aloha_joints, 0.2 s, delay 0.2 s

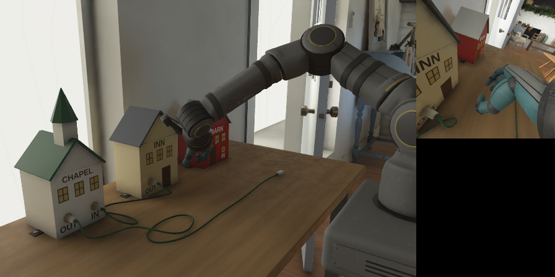R joints 22 58 54 93 83 -82 -10, 580 18 851, 50 -4 -86, -8 -100 0, 15, tips 14 20 90, 14 59 92, 5 36 62. Torso joints 506. Base. Camera 16 754 1181, 55 -79 -27, -82 -57 0
[0.385, 1.004, 0.949, 1.625, 1.454, -1.429, -0.177, 0.19, 0.014, 0.020, 0.090, 0.014, 0.059, 0.092, 0.005, 0.036, 0.062, 0.506, 0.000, 0.000, 0.000]

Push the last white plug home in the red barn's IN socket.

[0.442, 0.982, 0.925, 1.655, 1.543, -1.523, 0.006, 0.19, 0.013, 0.019, 0.091, 0.014, 0.059, 0.092, 0.005, 0.037, 0.061, 0.506, 0.000, 0.000, 0.000]
